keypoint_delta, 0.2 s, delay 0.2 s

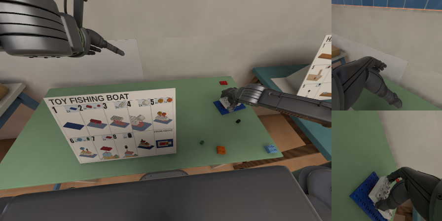R 337 479 383, 35 93 12, -35 1 94, 59, tips 12 5 105, 19 78 107, 5 75 105, -8 35 47, -18 35 43. L -166 170 341, 46 67 58, 79 -1 -61, 81, tips 13 10 103, 18 -89 104, 3 -89 105, -11 -90 102, -24 -88 86. Base. Camera 534, 0 83 56, 100 0 0

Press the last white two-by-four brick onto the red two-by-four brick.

R501506500495499514505499486t500531495i499492501m500481497r500501499l500501499 L500500500500500499500500499 B500500500
